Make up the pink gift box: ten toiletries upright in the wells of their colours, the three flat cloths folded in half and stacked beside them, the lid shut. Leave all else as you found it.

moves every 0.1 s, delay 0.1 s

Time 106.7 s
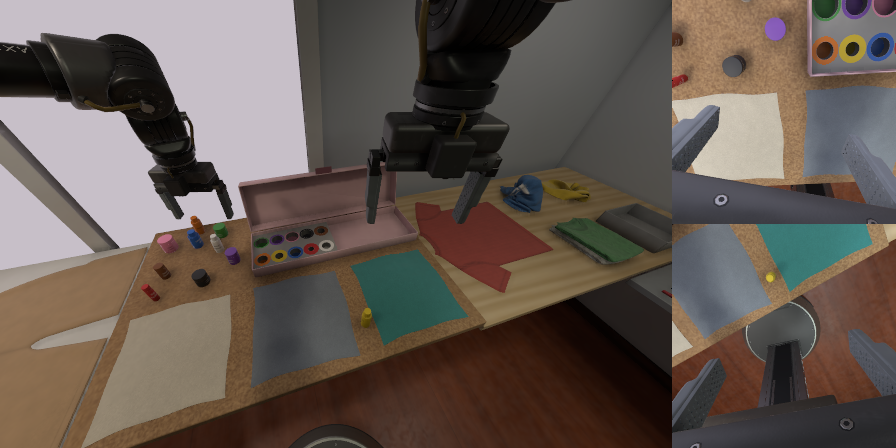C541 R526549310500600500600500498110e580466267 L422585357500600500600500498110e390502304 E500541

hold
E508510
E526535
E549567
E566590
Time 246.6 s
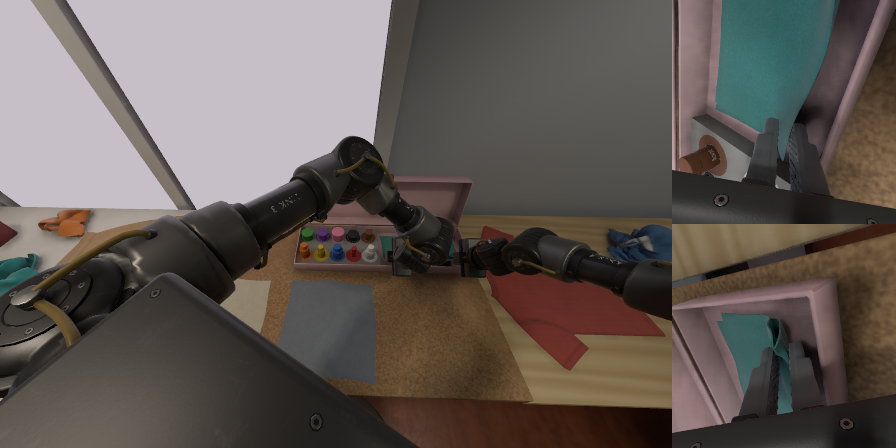C546 R599658357502584554496554416011e618564272 L548658359502584554496554416012e506560341 E530547

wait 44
R500497498 L500497498
R500493496 L500493496
R500488493 L500488493
R500484491 L499485491
R500481489499500500503 L499482488499500500503
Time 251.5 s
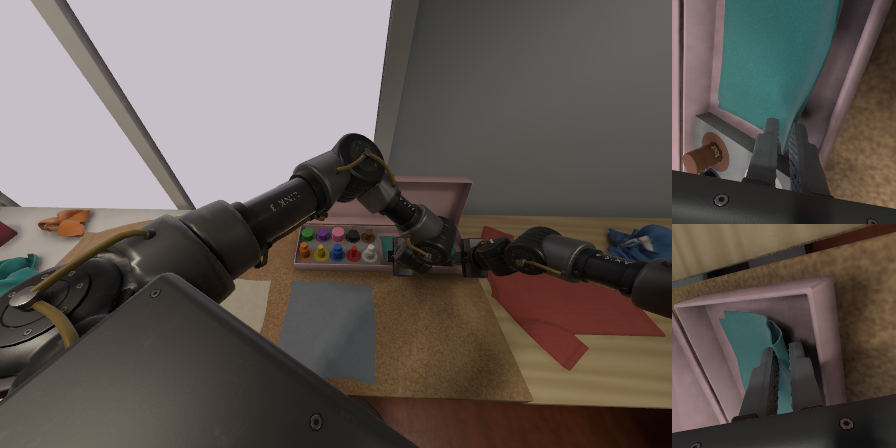C546 R599655355502584554496554416011e620560270 L548655357502584554496554416012e506557341 E530547

R499479487497500500500 L500479487497500500500e500481501
R500477485494500500507e503485498 L500477486494500500507e498474502
R499476484491500500500e501474501 L500475485491500500500e496467502
R499477484489500500504 L499477484489500500504e493472504
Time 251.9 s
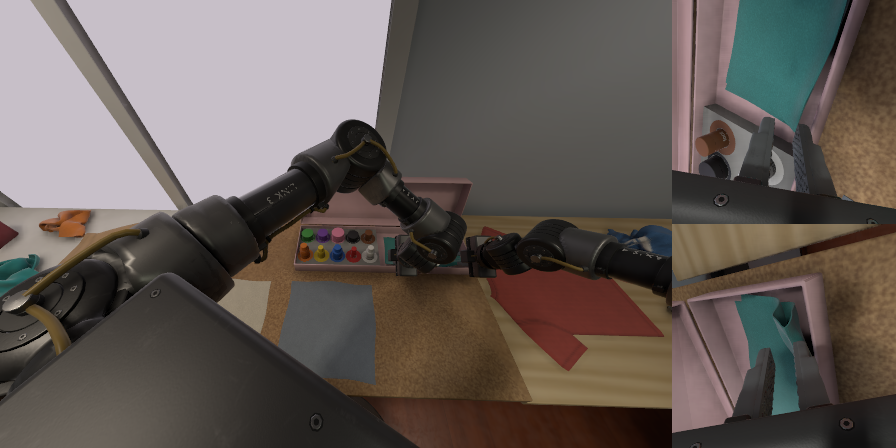C546 R599647349502587549496549413018e623552268 L548647352503587549496549413019e505547342 E530547

R500476486489500500500 L499477485489500500500e491476505
R499480487490500501503 L498480487490500501503
R499481488491500501500 L500481488491500501500
R500484489492500500503 L501483489492500500503
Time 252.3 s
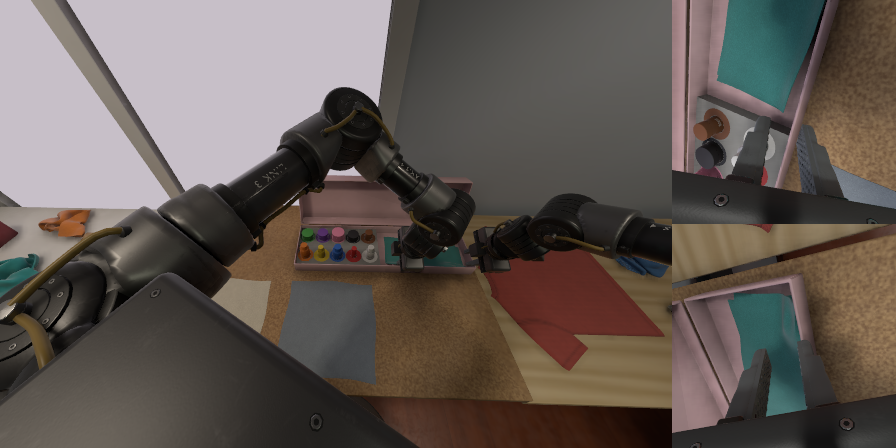C546 R599638344501593537496537407025e622543269 L548638346502593537495537407026e502539344 E530547

R500486490493500500500 L500485490493500500500
R500487492494500500500 L499488492494500500500
R499489494495500500500 L499490494495500500500
R499493496496500500500 L500493496
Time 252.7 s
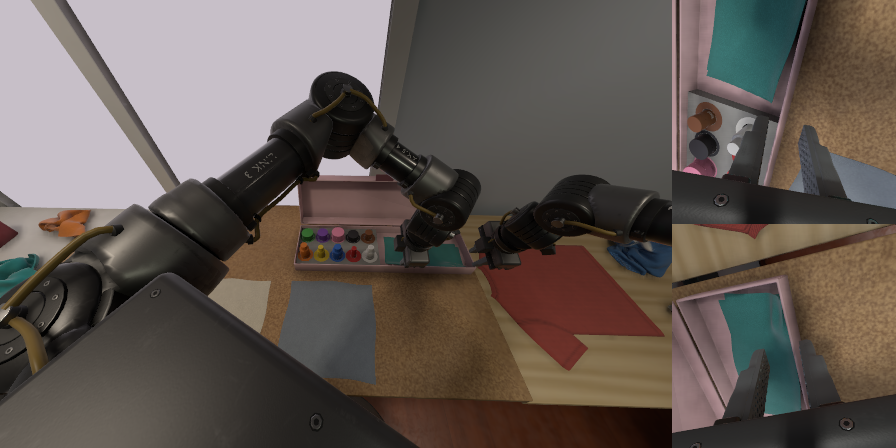C546 R599632340501596528496528404028e620538270 L547632342502596528495528404029e499536345 E530547

hold
L500499499499500501500
R501500500
hold
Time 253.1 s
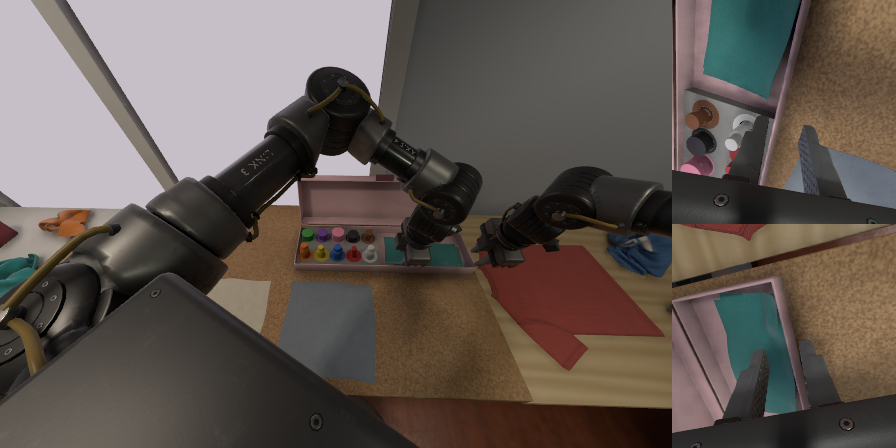C546 R598631339501597526496526403028e619537270 L547631341501597525495526403029e498535345 E530547

R500500501 L500500500
R500503505499500500500
R501506511497500500500
R502511518495500500500
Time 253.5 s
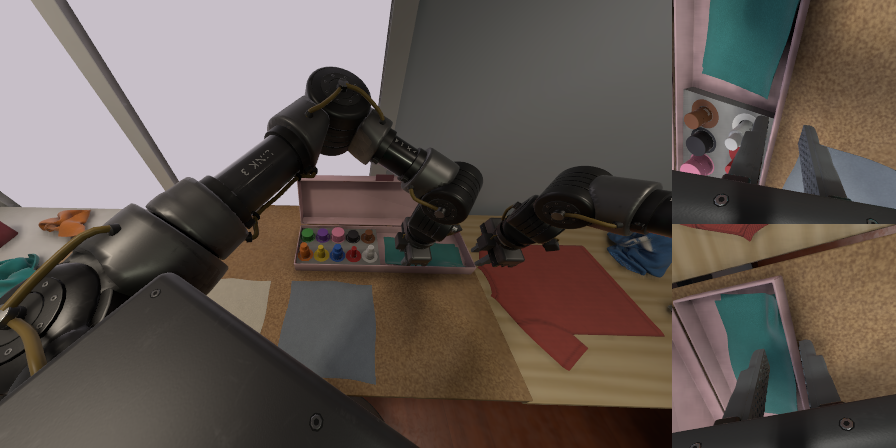C546 R599632341501597525496525403028e617538272 L547631342501597526495526403029e499535345 E530547

R503514524494500500500
R504516527493500500500
R505517527493501500500
R504516525493501500500
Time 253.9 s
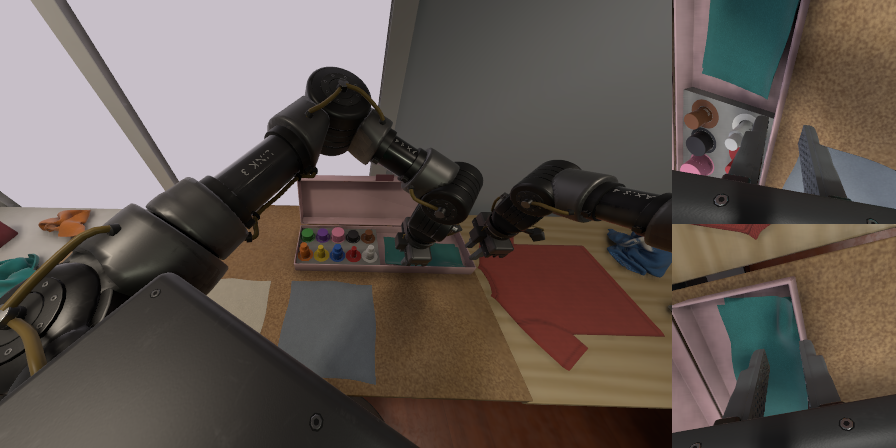C546 R600637350500599515496515401028e603546283 L547631341501597526495526403029e498535345 E530547

R504516523494501500500e441534526
R503513520495500500500e440540521
R501506514e458532513
Re481517503
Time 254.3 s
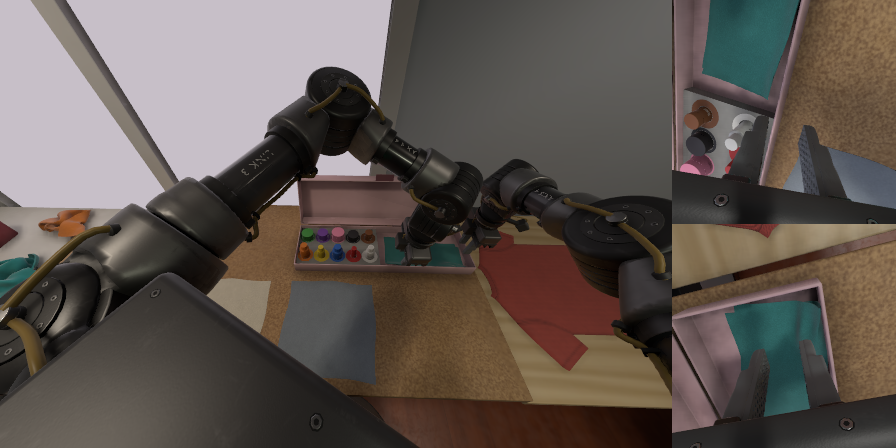C546 R602643358499600507495507400028e581560292 L548631341501597525495525403029e499535345 E530547

R501500502
R501501500500500499500
hold
hold
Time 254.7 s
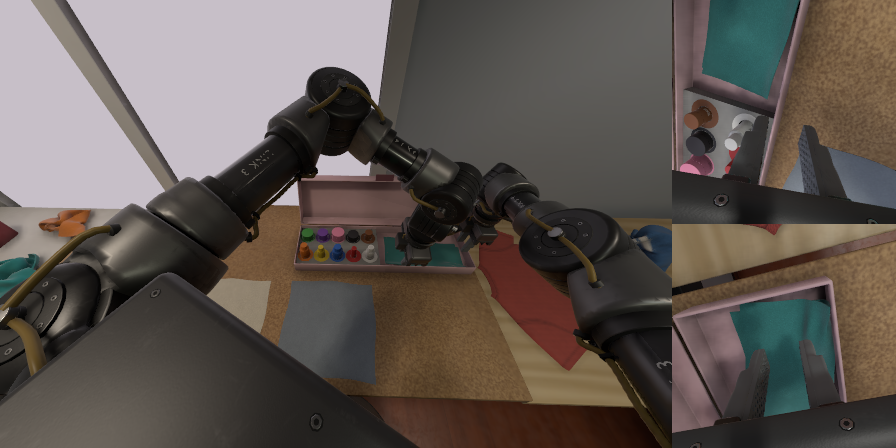C546 R602643360500600507495507400028e579561293 L547631342501597526495526403029e498535345 E530547

R500500500
hold
R501501499
hold
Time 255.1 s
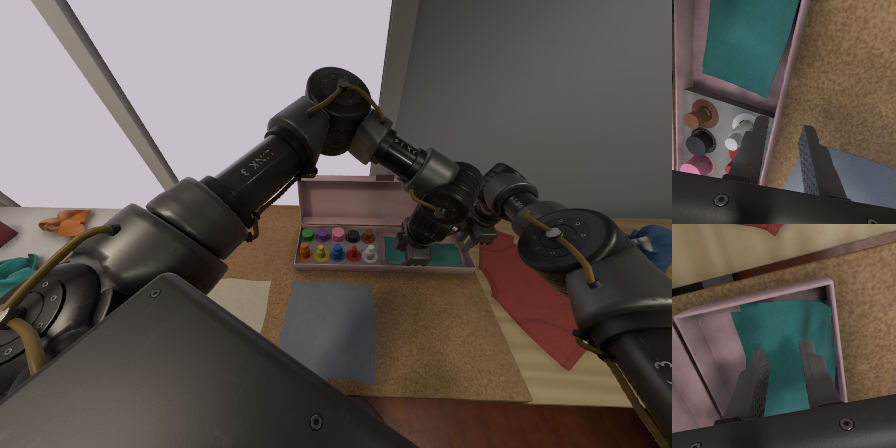C546 R602644360500600507495507400028e580561293 L548631341501597525495526403029e499535345 E530547

R500502500
R499501500
R499502500
hold
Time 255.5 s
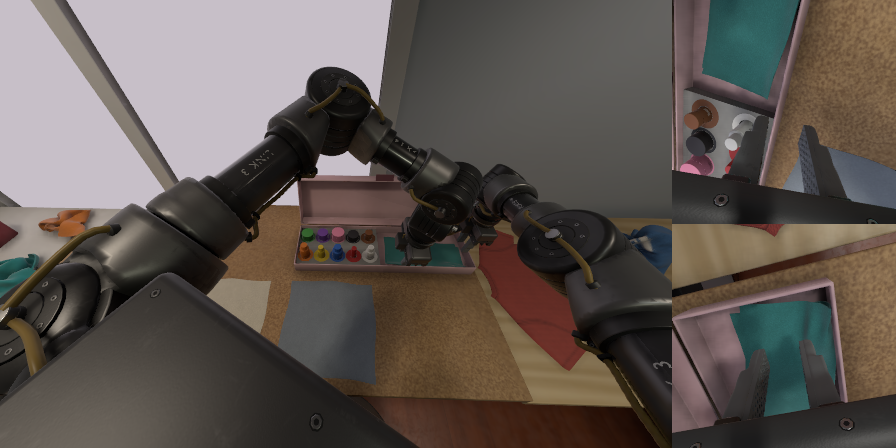C546 R602644359500600507495507400028e580562293 L548631341501597525495525403029e499535345 E530547

R500501499
R500501500
R500501500
R500501500
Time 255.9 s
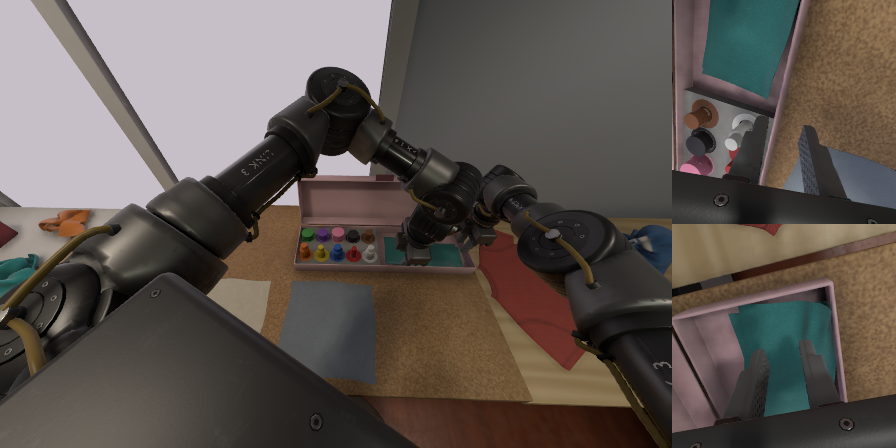C546 R602645360500600507495507400028e580562293 L547631341501597525495526403029e499535345 E530547

hold
hold
R501505504505500500493e515492497
R502509509511500500484e533486492
R502510512515500500500e543488488
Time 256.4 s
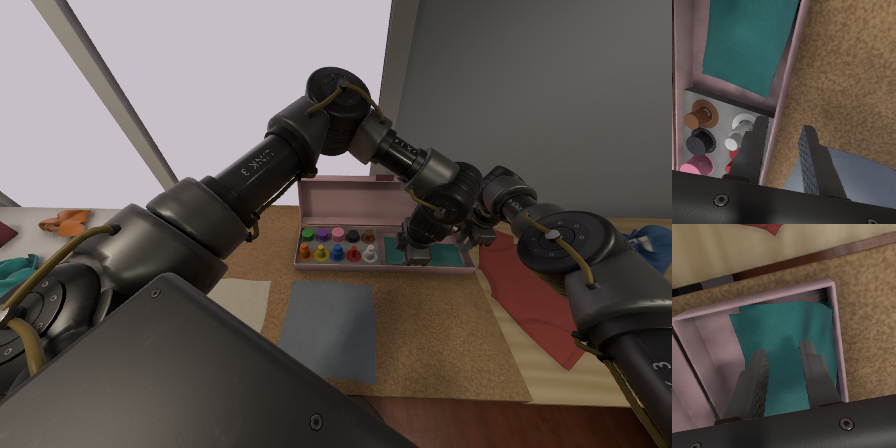C546 R602647360501599511495511401017e586560291 L548631341501597525495525403029e499535345 E530547

R501510513516499500495e541494485
R500510513516499500500
R499511512516500500495
R499512511514500500500
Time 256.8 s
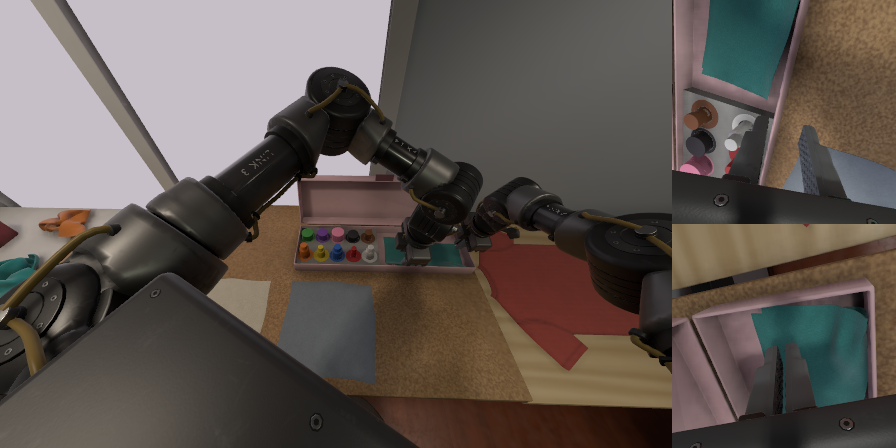C546 R603651366501595532496532405000e600559285 L547631341501597526495526403029e498535345 E530547

R500514509512500500500
R501516508508500500500
R501518505505500500500
R500515504
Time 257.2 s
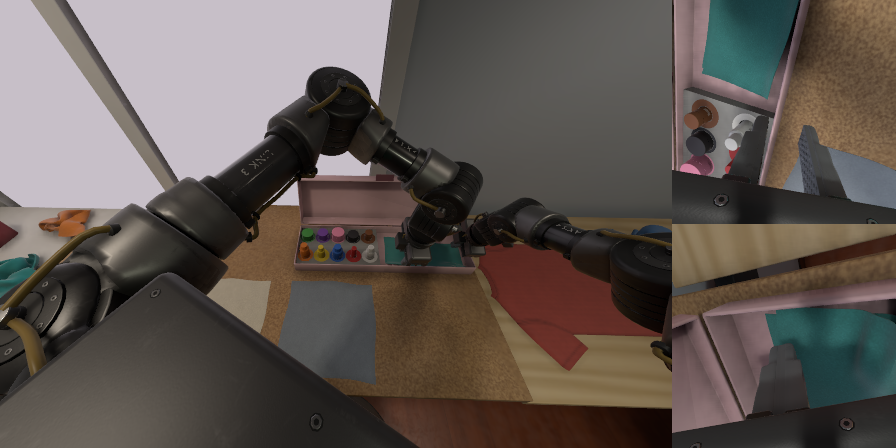C546 R603657369502589545496545411000e603565283 L547631341501597526495526403029e498535345 E530547

R500511502
R500505502501500500500
hold
hold
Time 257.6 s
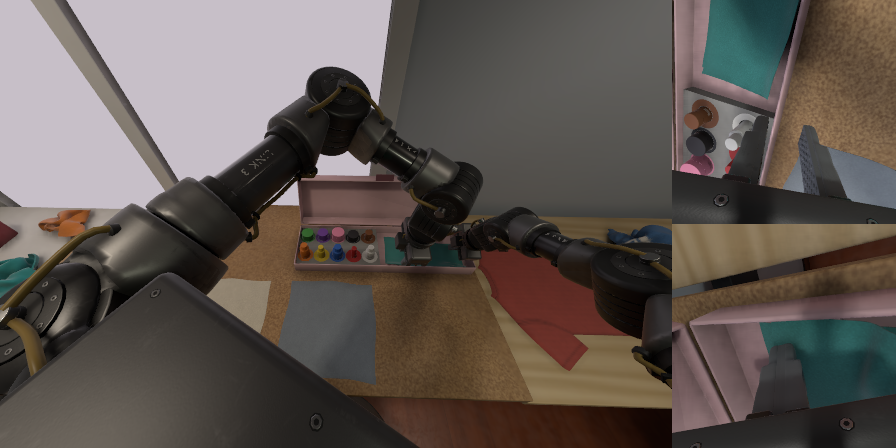C546 R603661370502588547496547412000e602568283 L548631341501597525495525403029e499535345 E530547

R499500499
hold
hold
R500500500
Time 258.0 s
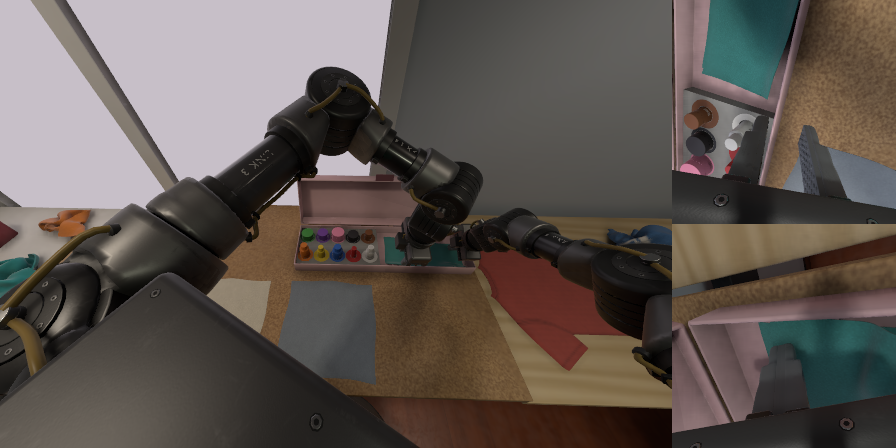C546 R603661370502588547496547412000e602568283 L548631341501597525495525403029e499535345 E530547

R500501500
R500502500
hold
R500501500
R500501500
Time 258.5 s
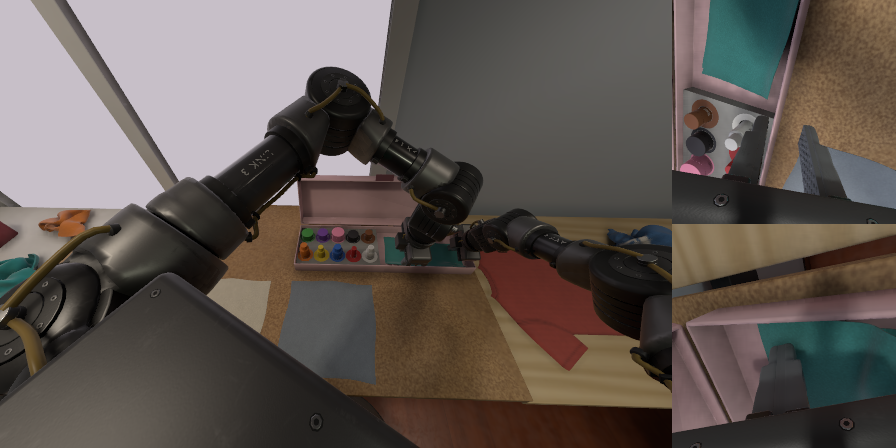C546 R603661370502588547496547412000e601569283 L547631341501597525495525403029e499535345 E530547

hold
R500501500
R500502500
hold
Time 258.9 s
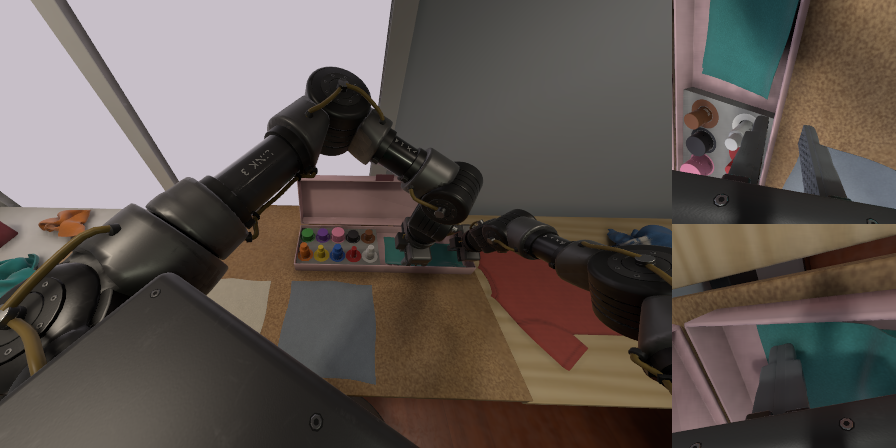C546 R603662370502588547496547412000e601569283 L547631341501597525495526403029e499535345 E530547

R500502501
R500502503
R500502504
R500501505
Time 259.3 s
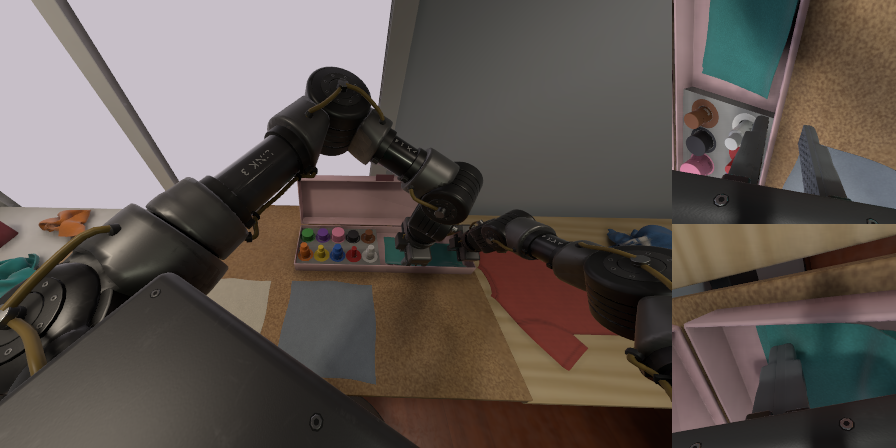C546 R603662371502588547496547412000e600570284 L548631342501597526495526403029e499535346 E530547

R500502505
R499502505
R499501505
R499502505
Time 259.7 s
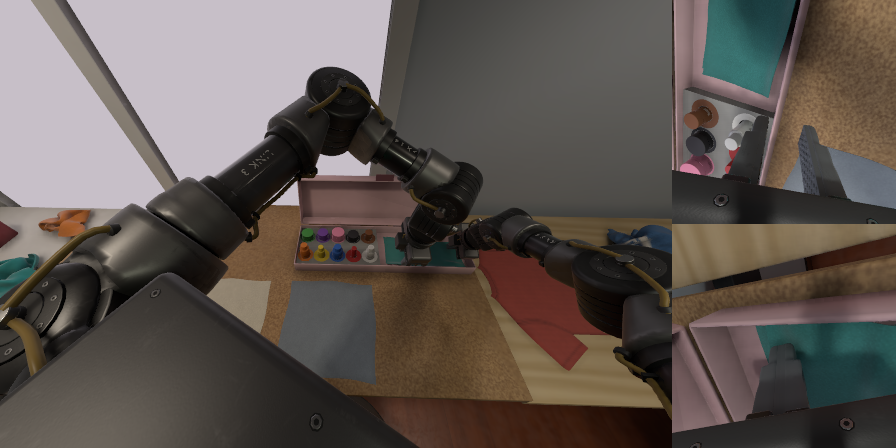C546 R603662373502588547496547412000e597571285 L548631342501597526495526403029e499535345 E530547

R500502505
R500501505
R499501505
R499501505
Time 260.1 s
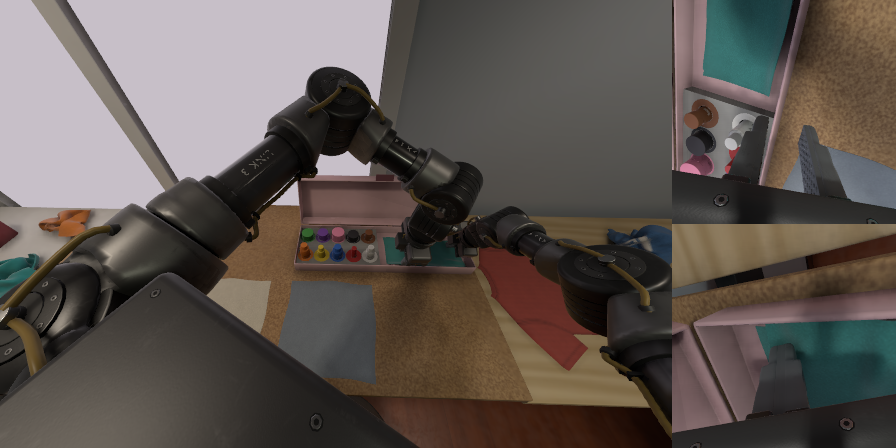C546 R603662375502588547496547412000e593573286 L548631342501597526495526403029e499535345 E530547

R500501505
R500502505
R500502504
hold
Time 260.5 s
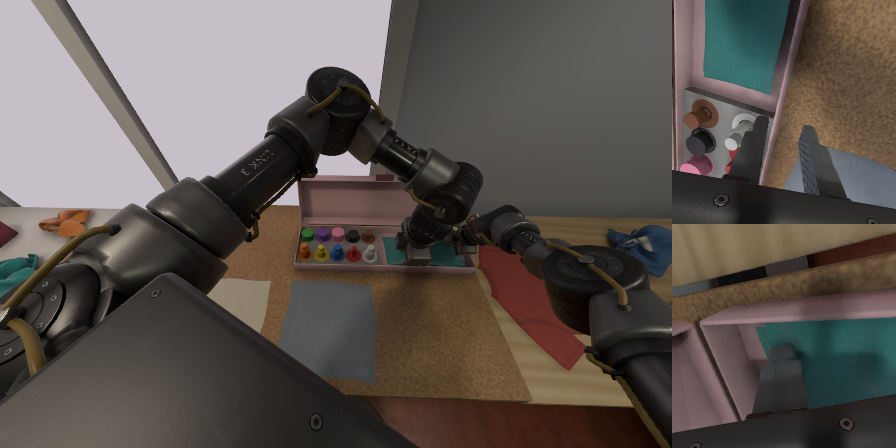C546 R603662377502588547496547412000e589575287 L548631342501597526495526403029e499535345 E530547

hold
hold
hold
hold
R500494499 L498501499
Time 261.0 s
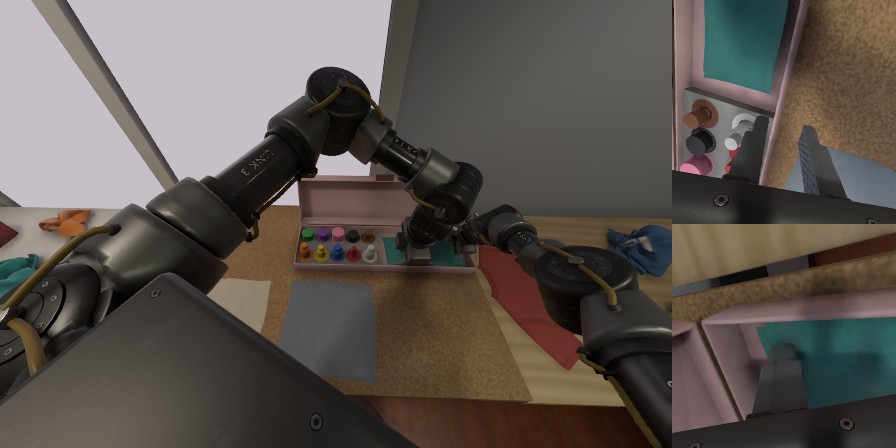C546 R603662377502588547496547412000e589575288 L548631342501597526495526403029e499535345 E530547

R499486497 L496502496499501500503
R499475494 L494503494499503500500
R498469488499500500518 L493503492498504500504
R495465479498500500500 L491504490498504501500
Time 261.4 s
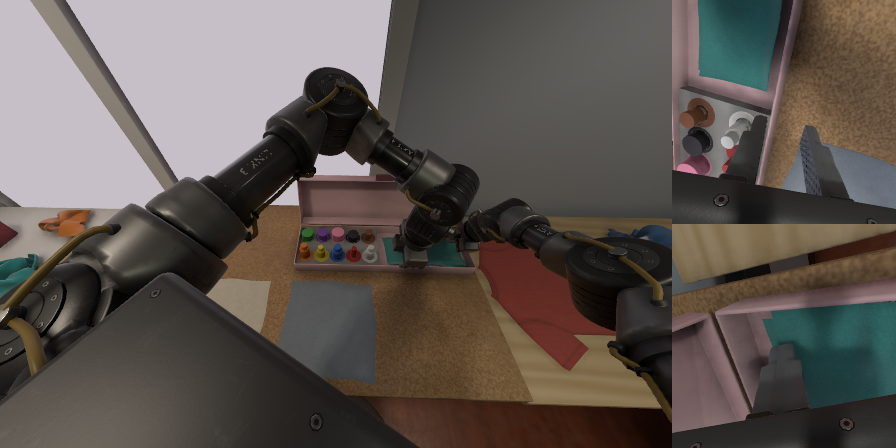C546 R602654375502588547496547412000e598565285 L545632339502597524492524403033e497535346 E530547

R492466470496500500534 L489505489497505501500
R489468463495500500500 L487506487497506501500
R488470461494500501521 L486506486497507501503
R486475458494501501500 L485507485497507501500e494502504
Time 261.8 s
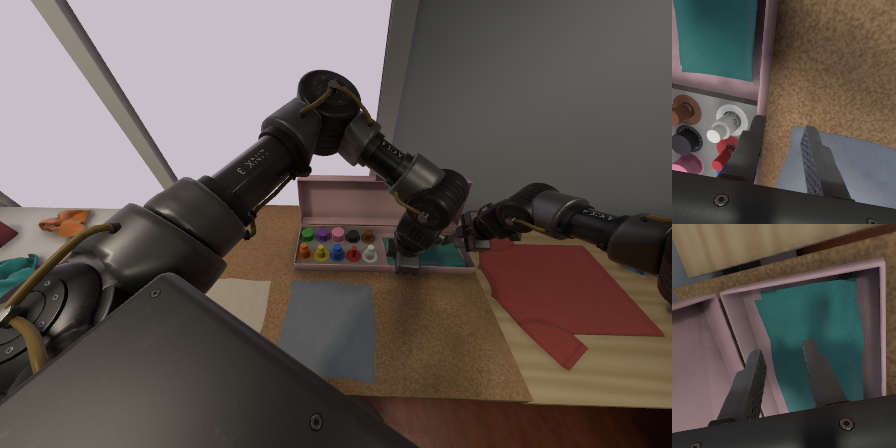C546 R598641361502591542496542409046e611549279 L540634335502598520484520403036e494537348 E530547

R484482457493502501500 L484508484496507501500e492500505
R481491455493505501500 L483508483496508501500e492503505
R479497454493508502500 L483507483496508501503
R478503454492509503500 L482507483496508501500
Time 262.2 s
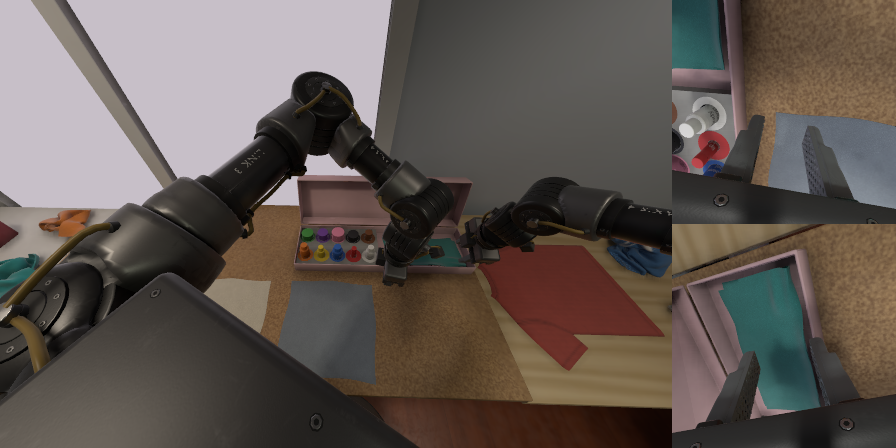C546 R590635343503594534489534407046e617541273 L534637328503599515473515405039e491538351 E530547

R477507454492510503500 L483508483496508501500
R477509454492510502500 L483508483496508502500
R476509455492510502500 L483508484496508502504
R476509455492510502500 L484507484496507501500
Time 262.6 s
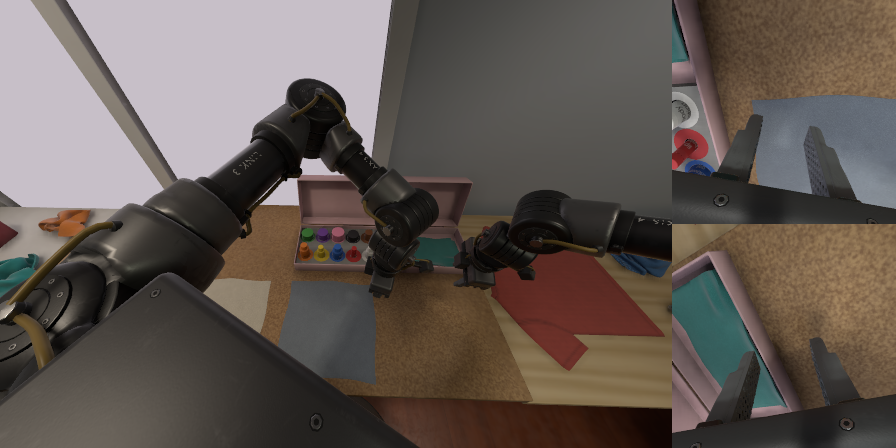C546 R581638325504597524475524406046e618541272 L526640321502600509462509408043e489541352 E530547

R476509454493510502500 L485507485497507501500
R476509454493509502500e496503504 L486506486497506501500
R476509455493509503500e493503506 L487506487497506501500
R477509454492510503500 L488505488497505501500
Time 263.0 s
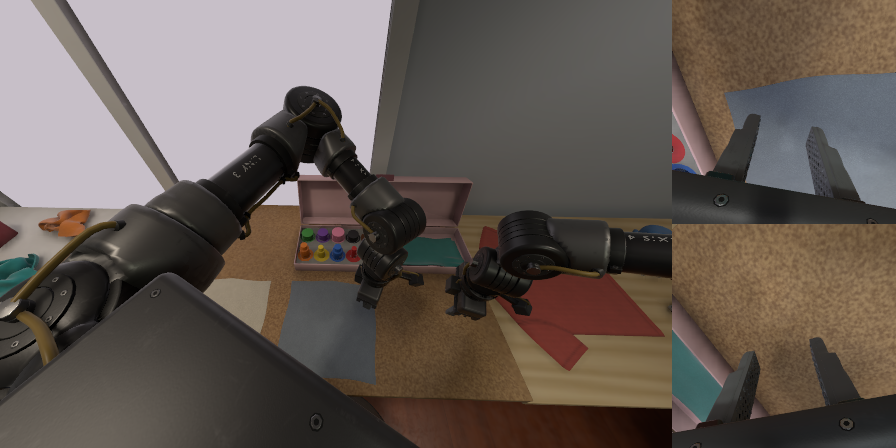C546 R571642307503599515462515409046e616543274 L521643316501600505454505411043e487544354 E530547

R477508455492510502500 L489504490497505501503
R478507460493509502500 L490504491498505501500
R480506464494507502500 L491504491498504501500
R484506469495506501500 L493503492498503500500
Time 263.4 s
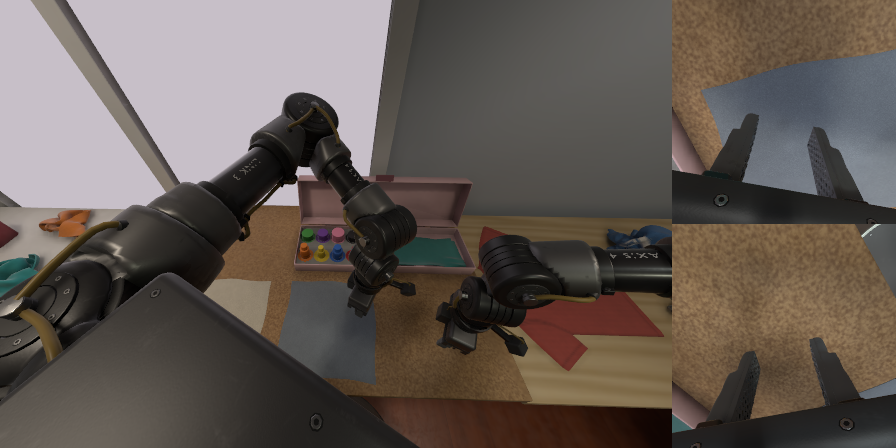C546 R562645291501600506451505413046e613546277 L516645312500600502448502415046e486547354 E530547

R487505474496505501500 L494502494499503500500
R490503480497504501500 L495502495499502500500
R492502486497503501500 L496502496499502501500
R496501492
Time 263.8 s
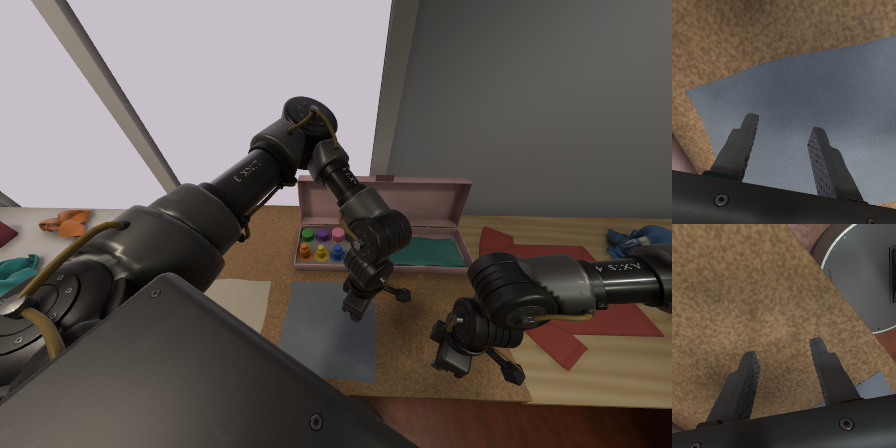C546 R557646282500600501446501416046e611549279 L514646310500600500445500416046e485548355 E530547

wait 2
R500500500
hold
B500500504
B500500514
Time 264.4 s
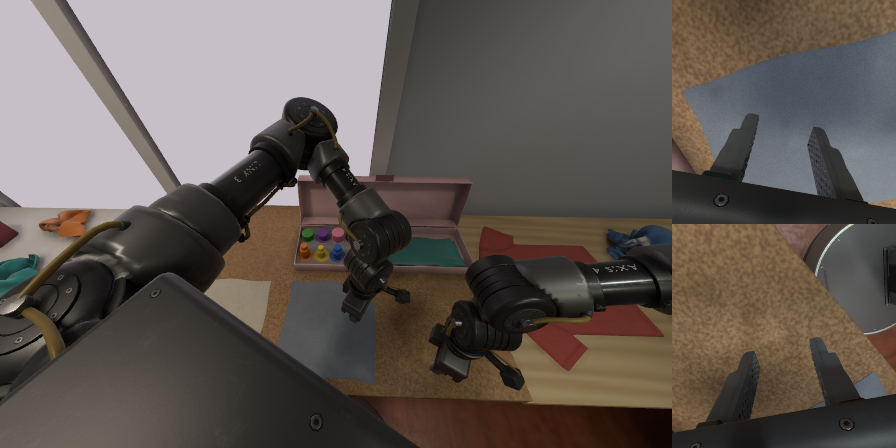C546 R557646281500600500445500416046e610549279 L514646310500600500445500417046e485548355 E530547

B500500529
R499500501 B500500544
L498500501 B500500556
R498500501 B500500566
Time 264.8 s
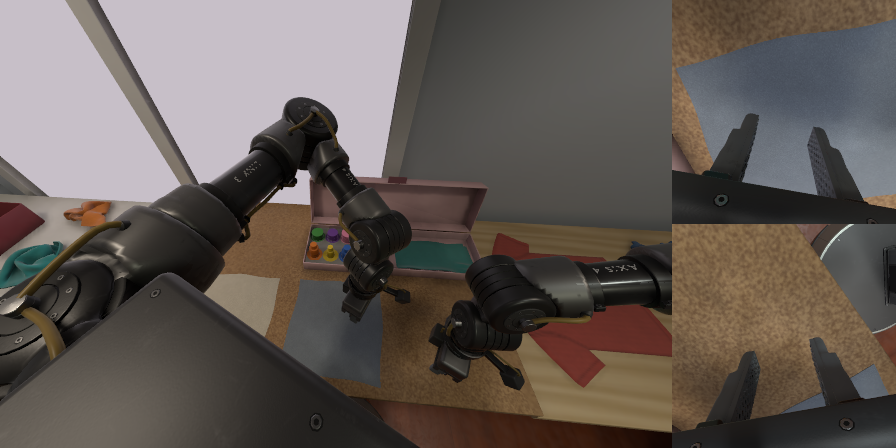C546 R557646282500600500445500416046e609549282 L514646310499600500445499417046e482548355 E530547

L498500500 B501500572
B501500574
B501500574
B501500568
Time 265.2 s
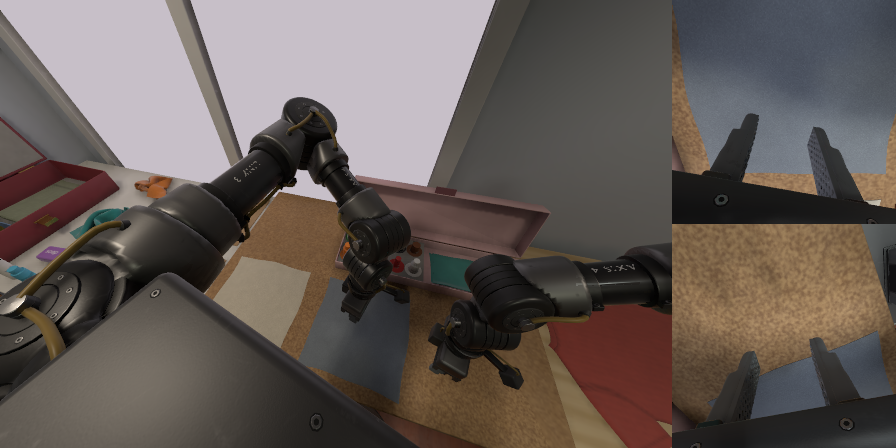C546 R557646282500600500445500416046e609549282 L514646310500600500445500417046e482548354 E530547

B501500561
B501500549
B501500535
L502500499 B501500520
